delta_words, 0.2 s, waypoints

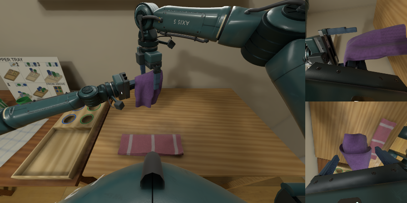R -15 231 388, 0 100 0, 48 0 -88, 110. L -36 234 377, 88 0 48, -16 94 29, 4. Base. Head 0 43. Camera 595, 0 68 73, 100 0 0

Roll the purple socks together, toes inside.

R down 23 near 1 L up 1 tipaway 0 close 4 E500500
